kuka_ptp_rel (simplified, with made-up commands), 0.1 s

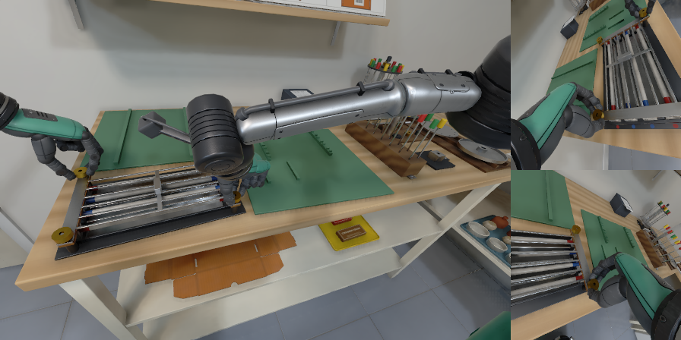R joints 130 41 -109 125 72 -98 124, 484 -135 874, 1 1 -100, 74 -67 0, 16, tips 14 31 124, 23 61 125, 6 62 125, -10 43 56, -22 42 51. L joints 108 43 -90 77 113 -62 -38, 634 143 874, 0 1 -100, -40 92 1, 16, tips 16 -30 124, 24 -59 125, 5 -61 125, -10 -43 56, -22 -42 51. Torso joints 139. Base. Head -22 25. Camera 203 -34 1184, 69 -35 -63, -37 -92 10

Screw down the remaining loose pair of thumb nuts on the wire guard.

R: PTP_REL {A1 2.77, A2 -4.46, A3 -3.35, A4 -4.58, A5 7.54, A6 -0.76, A7 8.59}
R: GRIP(1.1)
L: PTP_REL {A1 -0.38, A2 -4.53, A3 1.11, A4 -7.95, A5 2.54, A6 -7.86, A7 -12.07}
L: GRIP(0.7)
